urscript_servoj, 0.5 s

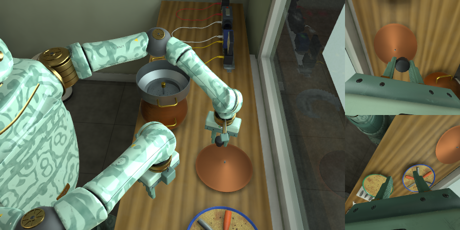R joints 107 -5 -100 75 -106 99 -113, 441 86 299, 1 0 -100, 34 94 0, 55. L joints 100 49 -116 74 124 -83 140, 538 382 185, 0 0 -100, -100 -6 0, 33. Torso joints 395. Base. Camera 633 -279 1068, -25 61 -75, 92 38 0
servoj([1.8699, -0.0819, -1.7493, 1.3134, -1.8494, 1.7330, -1.9661]) # right
rq_move(126) # right
servoj([1.7508, 0.8524, -2.0232, 1.2881, 2.1664, -1.4556, 2.4368]) # left
rq_move(178) # left
set_torso([0.395])
set_base([0.000, 0.000, 0.0000])

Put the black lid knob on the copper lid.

servoj([1.5436, 0.6909, -2.0370, 0.9247, 2.1949, -1.2815, 2.7577]) # left
rq_move(198) # left
set_base([0.000, 0.000, 0.0001])
